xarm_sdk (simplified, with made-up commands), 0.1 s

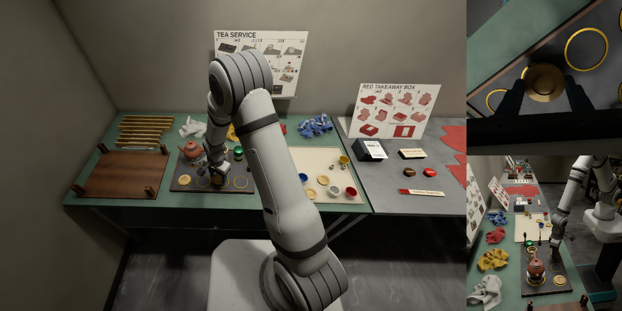R 466 232 70, 0 -1 -100, 51 86 -1, 56. Base. Camera 0 152 806, 63 1 -78, 2 -100 0
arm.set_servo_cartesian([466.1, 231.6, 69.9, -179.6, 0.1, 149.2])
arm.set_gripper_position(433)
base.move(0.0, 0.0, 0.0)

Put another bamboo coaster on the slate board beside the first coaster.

arm.set_servo_cartesian([472.3, 280.3, 65.1, -179.9, 0.0, 149.2])
arm.set_gripper_position(370)
base.move(0.2, 0.0, 0.0)
